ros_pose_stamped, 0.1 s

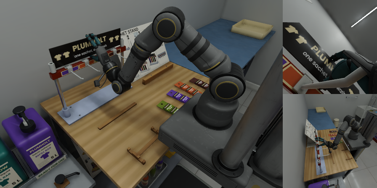R 589 160 302, 100 -4 1, -1 0 100, 79, tips 13 -5 104, 18 87 105, 3 86 105. Base. Camera -43 551 628, 50 -59 -63, -74 -67 4
pose: {position: {x: 0.5894, y: 0.1597, z: 0.3019}, orientation: {x: 0.508, y: 0.485, z: 0.492, w: 0.514}}
gripper: {position: 0.0791}
thumb: {thumb_x: 0.0128, thumb_y: -0.0050, thumb_z: 0.1040}
index: {index_x: 0.0180, index_y: 0.0873, index_z: 0.1048}
middle: {middle_x: 0.0031, middle_y: 0.0863, middle_z: 0.1055}
base: {forward: 0.0000, left: 0.0000, turn_left: 0.000}

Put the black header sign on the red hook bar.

pose: {position: {x: 0.5882, y: 0.1599, z: 0.3044}, orientation: {x: 0.508, y: 0.485, z: 0.492, w: 0.514}}
gripper: {position: 0.0796}
thumb: {thumb_x: 0.0128, thumb_y: -0.0060, thumb_z: 0.1040}
index: {index_x: 0.0180, index_y: 0.0883, index_z: 0.1048}
middle: {middle_x: 0.0031, middle_y: 0.0873, middle_z: 0.1054}
base: {forward: -0.0001, left: 0.0000, turn_left: 0.000}
